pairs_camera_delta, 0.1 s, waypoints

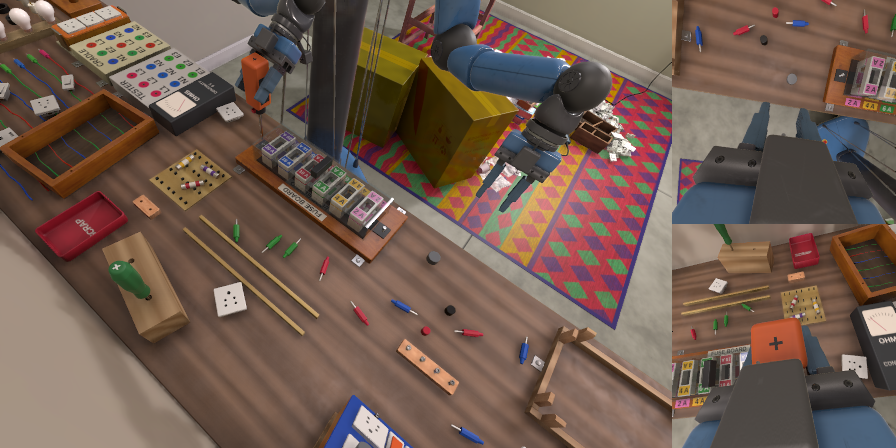R -181 -287 724, -55 81 18, -77 -58 25, 46. L 309 -52 663, -37 74 56, -78 -58 26, 40. Base. Camera 1529, 11 -52 -85

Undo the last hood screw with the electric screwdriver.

R: position x=-1 y=+4 z=+7 grip=-10 | L: position x=+0 y=+0 z=+1 | base forward=+0 left=+1 turn_left=+0.0
